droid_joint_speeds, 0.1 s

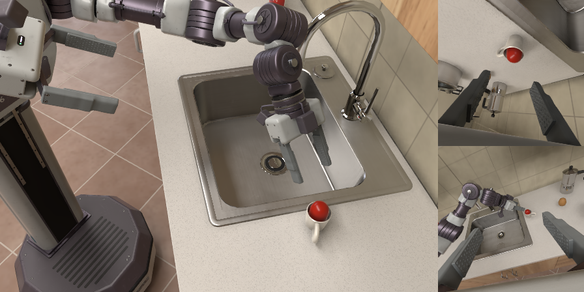R joints 136 45 -87 129 -53 -2 -28, 484 -31 439, 64 63 -44, 68 -73 -7, 104. L joints 77 28 -43 62 -77 -31 82, 755 199 149, 58 -24 -78, 38 92 0, 68. Torso joints 744. Camera 856 -317 808, -35 54 -76, 84 54 0

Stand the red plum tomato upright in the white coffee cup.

done
